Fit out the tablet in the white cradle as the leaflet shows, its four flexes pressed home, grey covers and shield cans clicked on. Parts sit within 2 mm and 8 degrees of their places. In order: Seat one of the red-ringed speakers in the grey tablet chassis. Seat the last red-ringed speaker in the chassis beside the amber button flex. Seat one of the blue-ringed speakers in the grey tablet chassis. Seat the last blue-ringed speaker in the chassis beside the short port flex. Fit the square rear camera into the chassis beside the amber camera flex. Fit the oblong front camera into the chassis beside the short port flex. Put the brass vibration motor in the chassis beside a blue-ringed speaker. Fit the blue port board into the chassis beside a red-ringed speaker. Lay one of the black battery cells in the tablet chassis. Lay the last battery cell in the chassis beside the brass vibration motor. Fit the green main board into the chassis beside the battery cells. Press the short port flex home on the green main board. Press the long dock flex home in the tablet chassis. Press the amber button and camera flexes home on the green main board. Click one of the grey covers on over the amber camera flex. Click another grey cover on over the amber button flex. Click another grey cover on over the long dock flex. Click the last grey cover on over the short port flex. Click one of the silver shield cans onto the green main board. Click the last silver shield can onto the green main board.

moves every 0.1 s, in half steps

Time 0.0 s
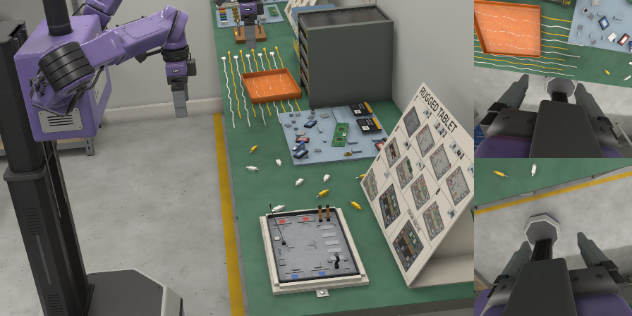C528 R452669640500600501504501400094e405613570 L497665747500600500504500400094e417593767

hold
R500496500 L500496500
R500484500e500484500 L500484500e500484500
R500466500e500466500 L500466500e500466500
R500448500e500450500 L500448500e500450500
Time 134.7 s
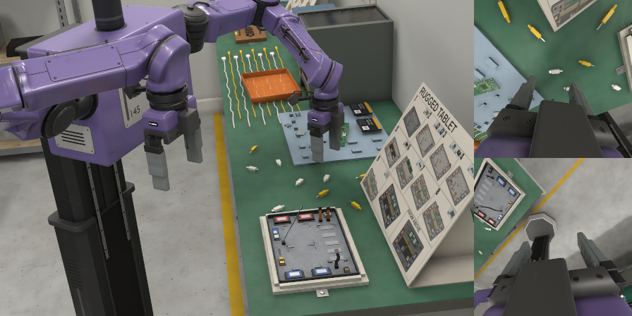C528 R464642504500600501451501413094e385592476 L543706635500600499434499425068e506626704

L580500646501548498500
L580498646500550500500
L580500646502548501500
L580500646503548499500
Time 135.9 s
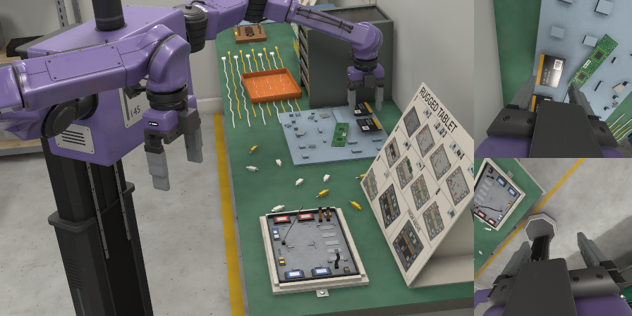C528 R464642504500600500451501413094e385592476 L577707699500600500401500489068e499623709

L514516523
L507510509501504498500
hold
L502502501500502500500
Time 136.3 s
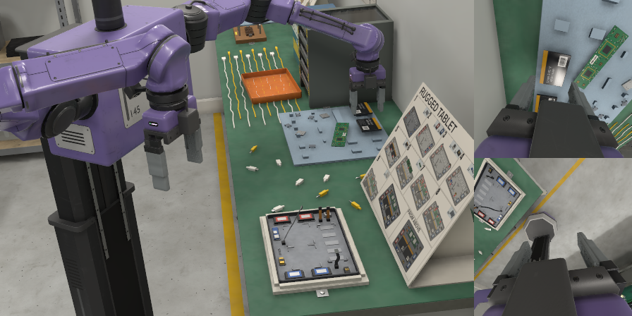C528 R464642504500600501451501413094e385592476 L579709702500600500400500493068e501624708

L500500500
hold
hold
L499514502500500500497
L499530502
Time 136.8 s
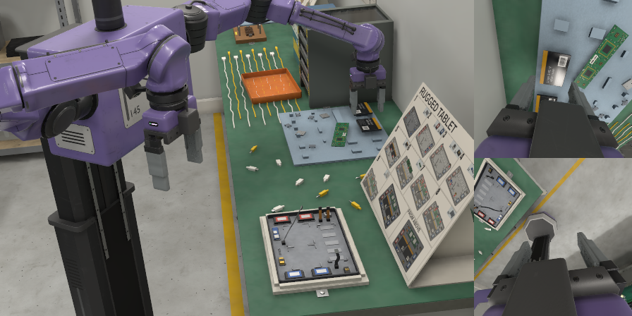C528 R464643504500600501451501413094e385592476 L579709702500600500400500493068e501624708

L498542504
L501544503
L501536503
L500526500
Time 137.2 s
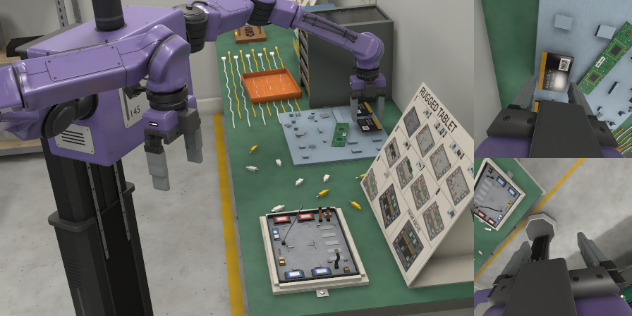C528 R464642504500600500451500413094e385592476 L579716703499600500400499493065e504625706

hold
hold
L500502500
hold
L500500500500500500488
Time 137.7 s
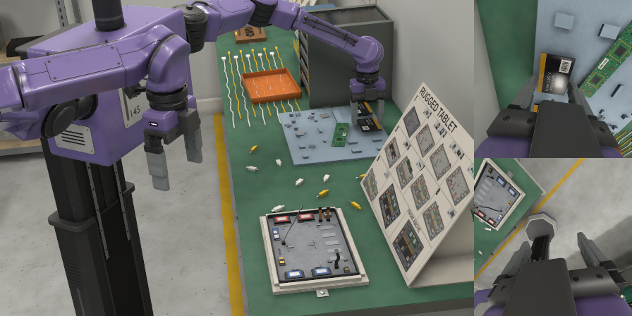C528 R464642504500600501451501413094e385592476 L579718702500600500400500493065e504626705

hold
hold
hold
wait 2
L501480503
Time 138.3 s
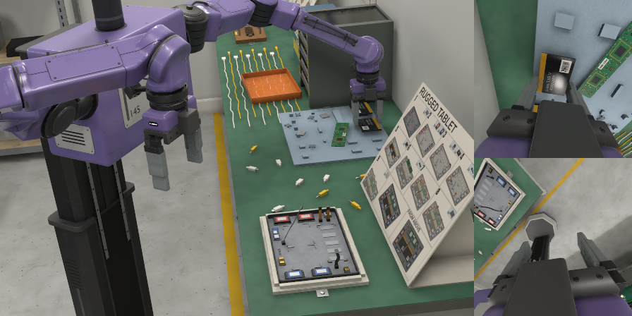C528 R464642504500600501451500413094e385592476 L579718702500600500400500493057e504626705

L500460500
L487440473
L468432437
L446444397
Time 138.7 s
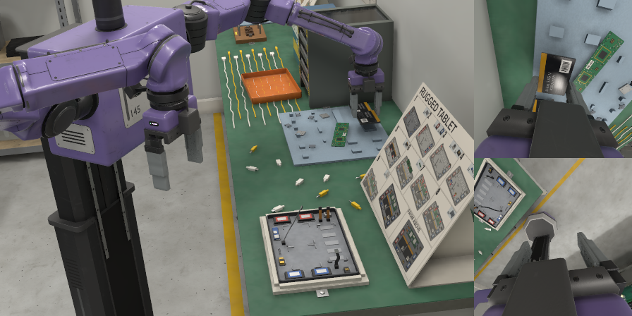C528 R464642504500600500451500413094e385592476 L578711699500600500400500493057e501624708

L433462370
L427480354
L426492350
L425498349
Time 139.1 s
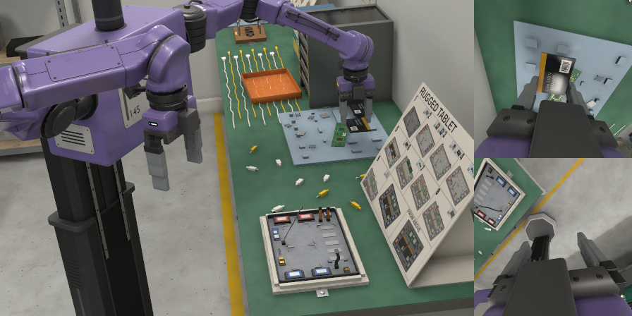C528 R464643504500600501451500413094e385592476 L567706677500600501400500493057e496622711

L424502351
L423502353
L424500351
L424500351
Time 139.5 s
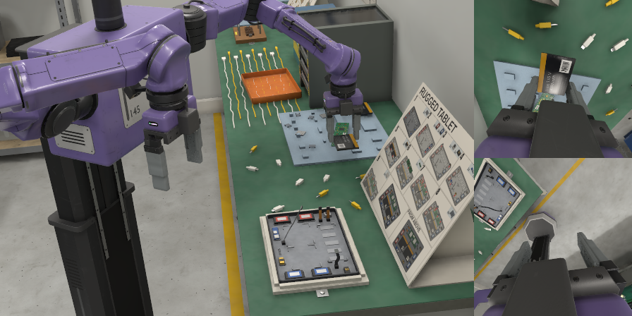C528 R464642504500600500451500413094e385592476 L554706650500600501400500493057e500623709

Re502500501 L426500352e553522457
L425500353
L423500353
L426498352498502499500
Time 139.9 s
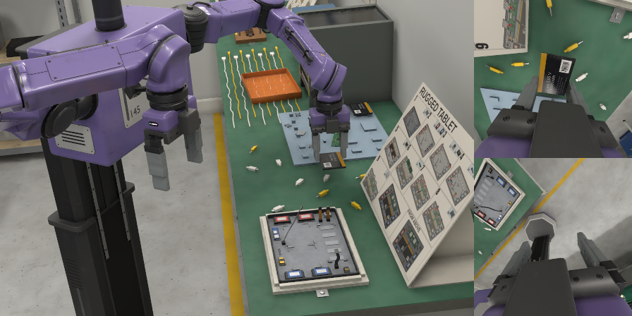C528 R464642504500600500451500413094e385592476 L542706625500600500400500493057e509627701

L425498353
L425498353e569534397
L425498353e566534385
L426500352e561532371
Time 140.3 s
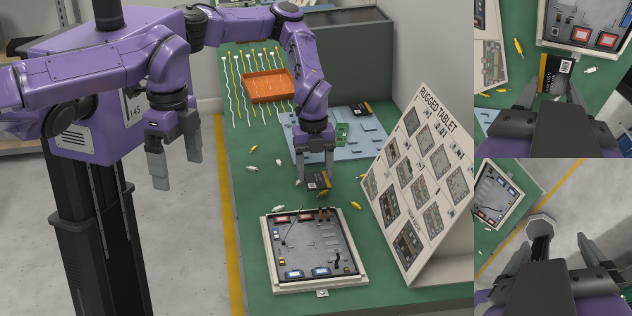C528 R464643504500600500451500413094e385592476 L532706604500600501400500494057e521632685

L426502352e552530361
L427508359e540526363
L434514373e526526370
L453532411
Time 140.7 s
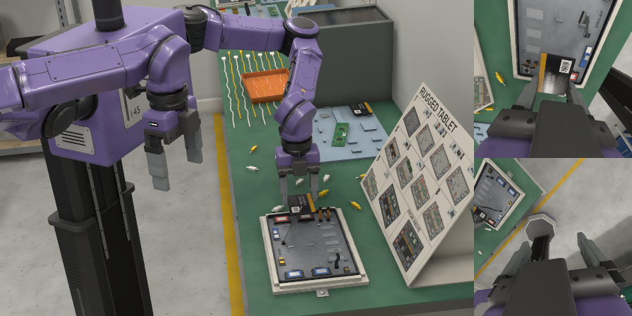C528 R464643504500600500451500413094e385592476 L519707578500600501400500494057e529637663

L473546450
L490548472
L499540476
L503526471
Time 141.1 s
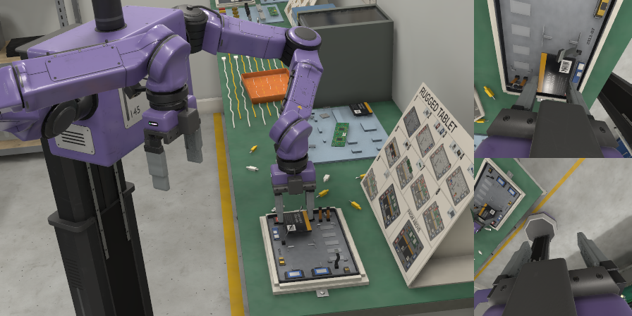C528 R464642504500600500451500413094e385592476 L517715573500600500400500494057e529640654

L502516468
L503508473
L501504483
hold
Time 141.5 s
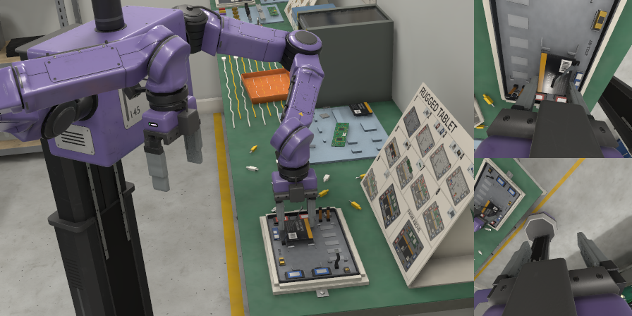C528 R464643504500600501451501413094e385592476 L517716568500600500400500494057e529642649

hold
hold
hold
hold
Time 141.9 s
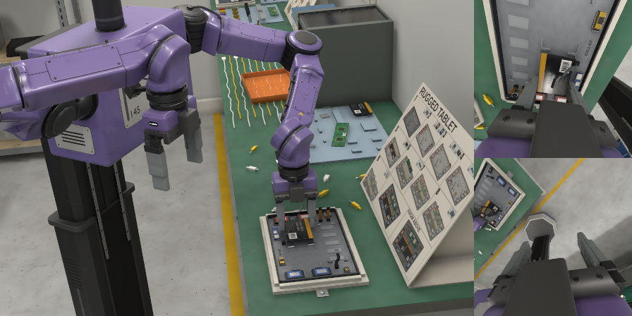C528 R464643504500600501451501413094e385592476 L517716568500600500400500494057e529642649

L503504499e497510503
L503508499
L502512501
L499512502
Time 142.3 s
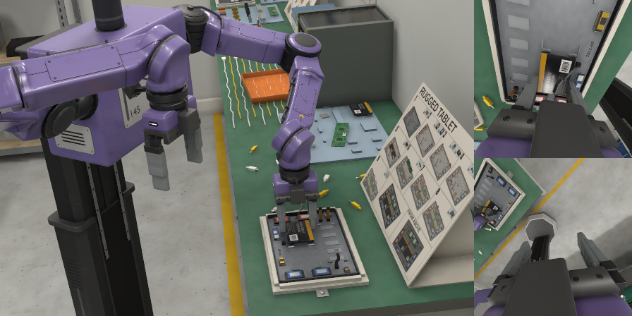C528 R464642504500600501451501413094e385592476 L518717568500600500400500494057e529643649

L500510500
L500508500
L500506500
hold
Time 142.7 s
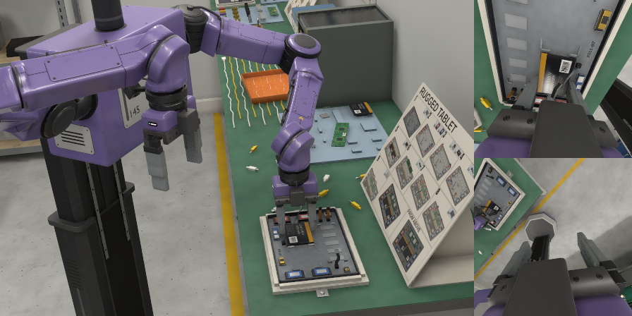C528 R464643504500600501451501413094e385592476 L517719568500600500400500494057e528644649

hold
hold
L502502501500500500510
L502502501500500500503
L502498501
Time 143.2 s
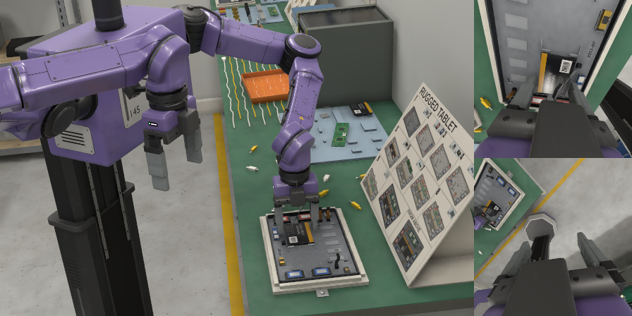C528 R464643504500600501451501413094e385592476 L517719568500600500400500494066e528644649

L500482500
L500460500
L500412500e512458507
L498372499e516438509
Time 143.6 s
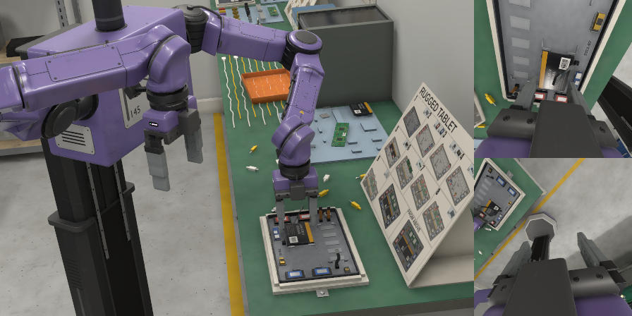C528 R464643504500600501451501413094e385592476 L518713568500600500400500494060e529641650

L500356500e515430506
L500366500e512432503
L500398500
L500426500
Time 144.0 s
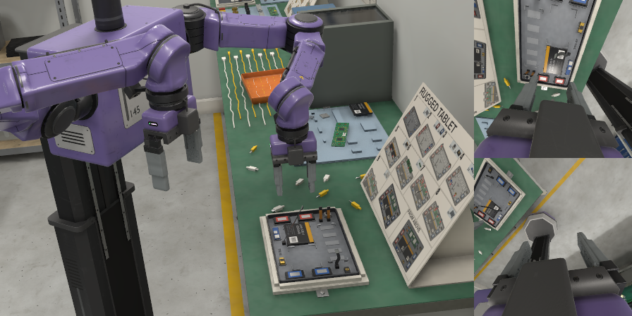C528 R464642504500600501451501413094e385592476 L518691568500600499400500494060e532630651

L499456502
hold
L500490500
hold
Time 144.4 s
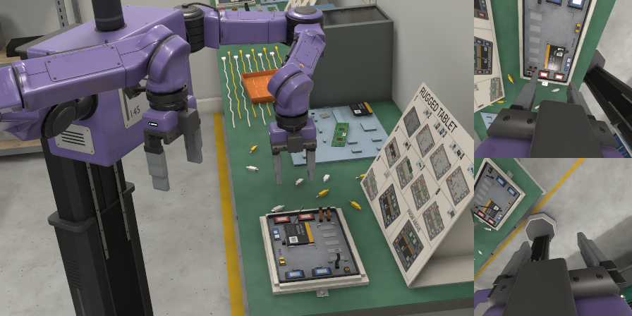C528 R464643504500600501451501413094e385592476 L517686568500600500400500494060e532626651

hold
L500500500
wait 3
L494500500498498504500
L485500500498496510500
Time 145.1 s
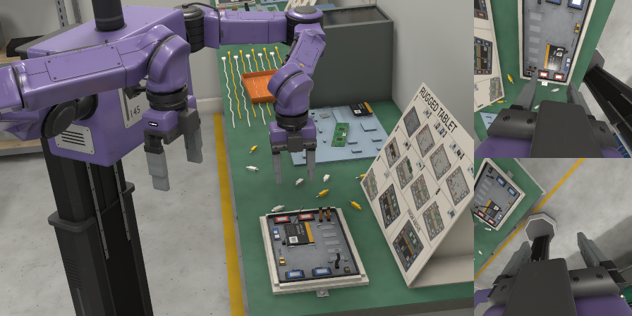C528 R464643504500600501451501413094e385592476 L517686568499600500400499493060e532626651

L473500497495494517500
L460498496491492527500e499500517
L449492492488490534500e499496517
L440486488484486543500e499494523
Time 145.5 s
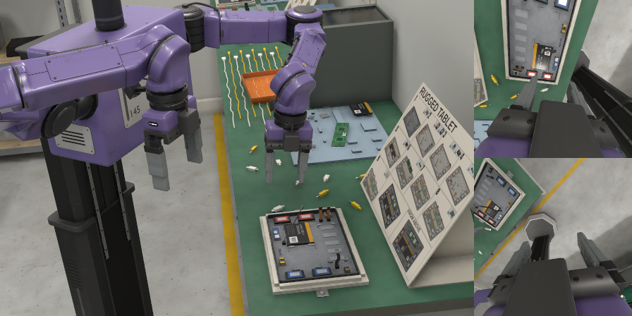C528 R464643504500600501451501413094e385592476 L510685567484599494402484489060e532626653

L432476482481482551500e498496530
L426464475476478557500e497498533
L424450468472472562500e496498542
L430432460468466567500e494498541
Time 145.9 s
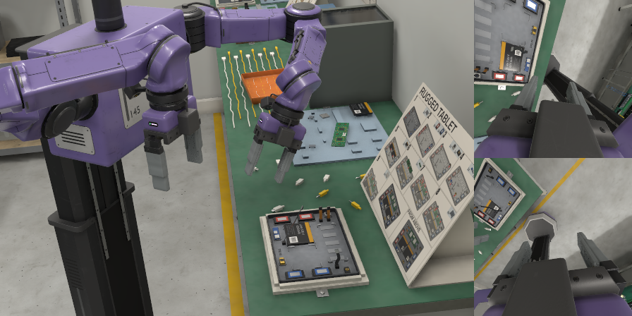C528 R464642504500600501451501413094e385592476 L499679563457587478414452482060e531626658

L443416450464458570500e492498544
L462400441461450572500e491496548
L487386434460442574500e489498552
L520376432458434574500e486500555
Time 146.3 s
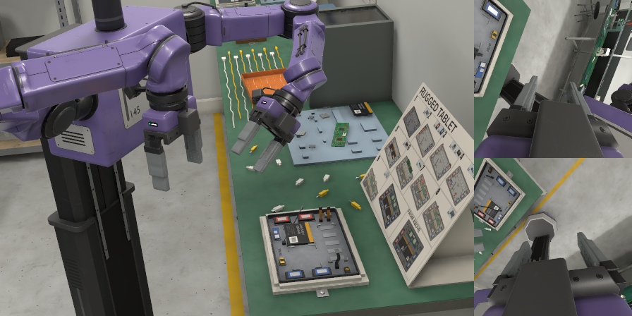C528 R464643504500600501451501413094e385592476 L492666555439562451441423476060e530625665

L556372434461424572500e483498560
L594378442463414571500e481498561
L632390454467406569500e478498562
L666412472474398567500e475498563
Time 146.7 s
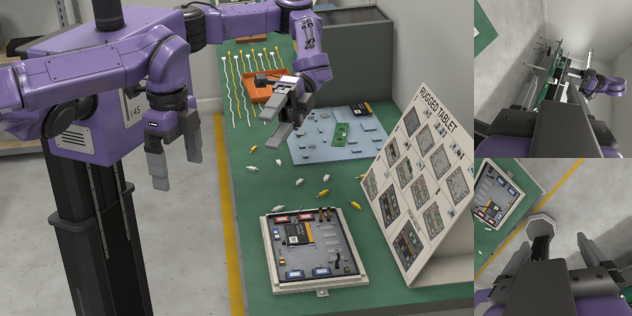C528 R464643504500600501451501413094e385592476 L504646545452525416487403478060e527624675

L692440498484392565500e473502560
L707474528495390563500
Re502500501 L711508561504388562500e468500560
L702542592513388562500e466498561
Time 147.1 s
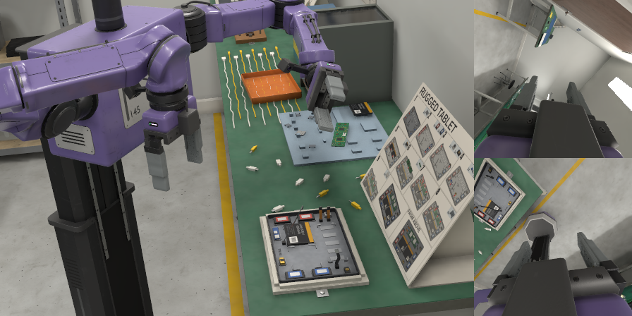C528 R464643504500600501451501413094e385592476 L540639549510511401537407493060e523623684

L681580622525392565500e463504556
L649608647535398567500e463498556
L610628666542406570500e461500551
L568634674544414575500
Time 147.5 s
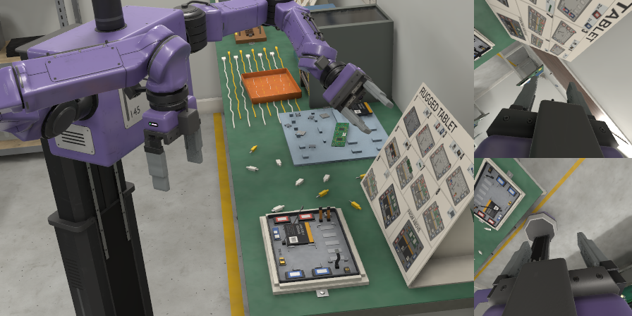C528 R464643504500600501451501413094e385592476 L564656572552540424569428509060e516623693

L528632670541416584500
L496620654528414592500
L469604635517408594500e483504515
L451586616510404591500
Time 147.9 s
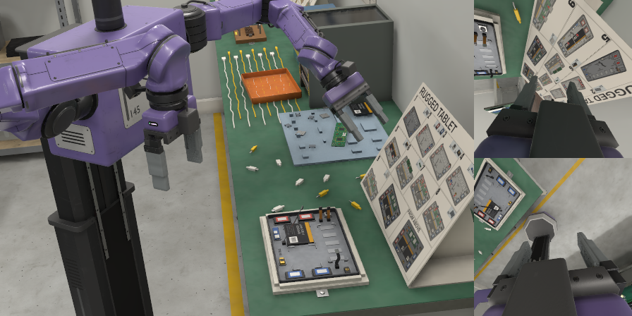C528 R464643504500600501451501413094e385592476 L564675597550576458585465539060e512623699

L439570604510404584500
L428554593511408576500
L424542583514416569500
L422530571516424561500e497504501
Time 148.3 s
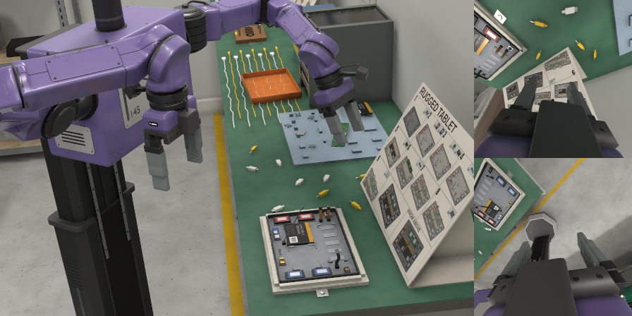C528 R464642504500600501451501413094e385592476 L554683610531593480567493574060e511623700

L427520560515434552500e497504501
L433512550516444544500e497508501
L442506539515454537500
L453502530512464529500
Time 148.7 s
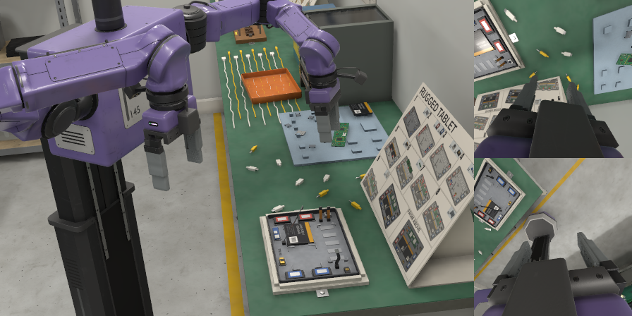C528 R464642504500600500451501413094e385592476 L543686619509599495539501592060e510624701

L465500520509474521500
L477500514507482514500
hold
hold
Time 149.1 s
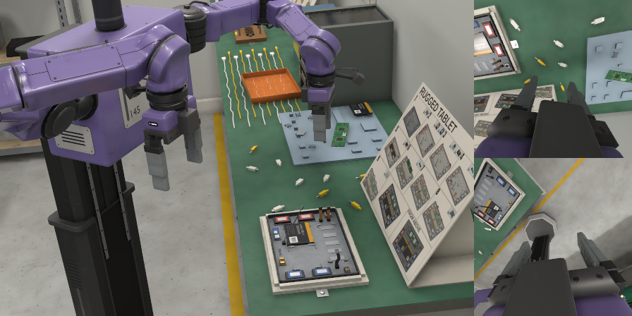C528 R464643504500600501451501413094e385592476 L538686622500600500527500596060e510624701

hold
L501500503500502500500
L506502516500506500500
L515506537500512500500
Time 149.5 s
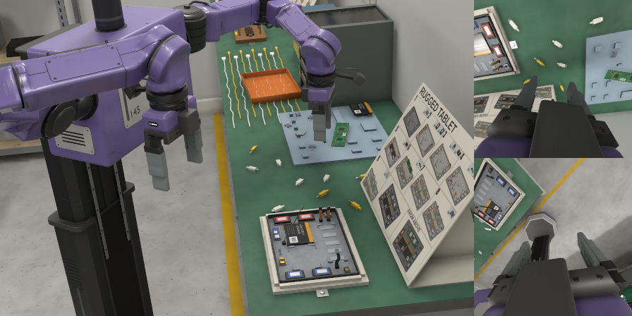C528 R464643504500600501451501413094e385592476 L538686622500600500528500596060e510624701

L531514576500526500500
L545522614500538500500
L557528643500548500500
L561530654500552500508
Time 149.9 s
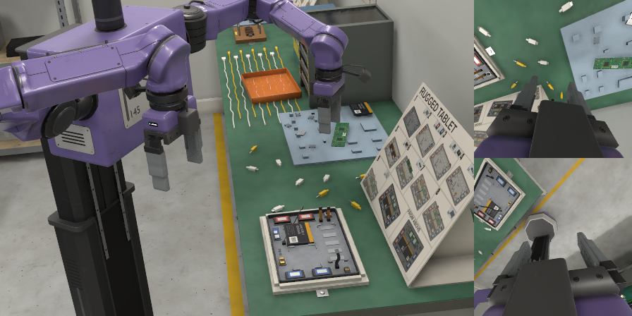C528 R464643504500600501451501413094e385592476 L545689638499600500545500589060e501622708

L562530656501552498500
L560530656501552498500
L560528656501552498500e454486522
L560530656500554500500e469486513
